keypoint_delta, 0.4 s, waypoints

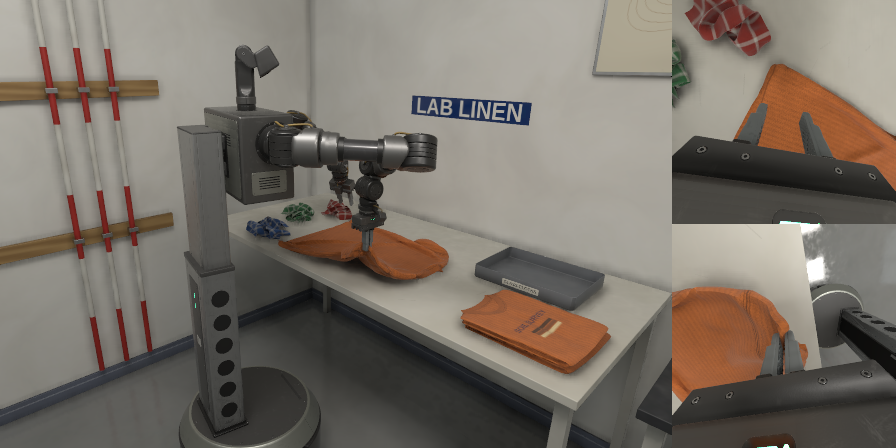R 112 589 1486, 0 100 0, -76 0 -65, 5. L 51 595 2068, 20 91 36, 85 2 -52, 46. Base. Camera 736, 0 32 95, 100 -1 0

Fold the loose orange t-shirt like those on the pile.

R499500525504500504500500496 L506500494500500500500500500 B500500467
